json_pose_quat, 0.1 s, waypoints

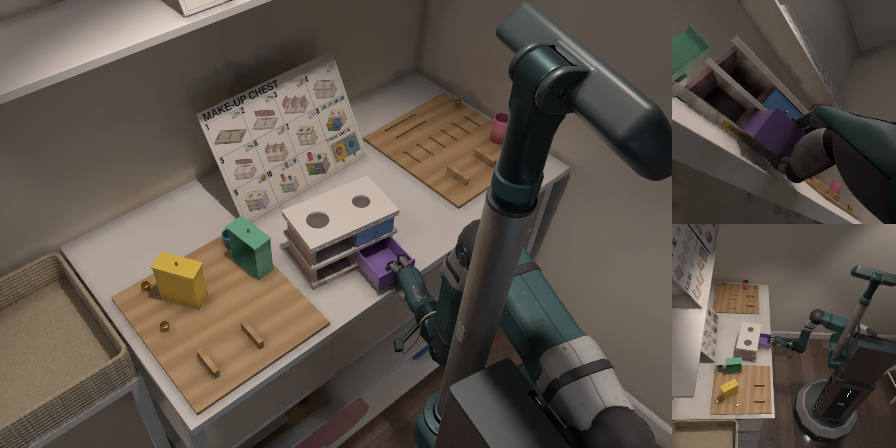R 109 609 804, 6 83 -56, 11 55 83, 0, tips 16 38 122, 23 53 116, 4 53 111. Base. Camera -447 -175 1980, 32 61 -73, 89 -46 0
{"arm": {"position": [0.109, 0.609, 0.804], "rotation": [0.000, -0.060, -0.882, -0.468], "gripper": 0.000, "thumb": [0.016, 0.038, 0.122], "index": [0.023, 0.053, 0.116], "middle": [0.004, 0.053, 0.111]}, "base": [0.000, 0.000, 0.000]}

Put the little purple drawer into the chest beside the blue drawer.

{"arm": {"position": [0.108, 0.631, 0.804], "rotation": [-0.003, -0.064, -0.883, -0.464], "thumb": [0.021, 0.068, 0.106], "index": [0.021, 0.043, 0.112], "middle": [0.005, 0.044, 0.108]}}
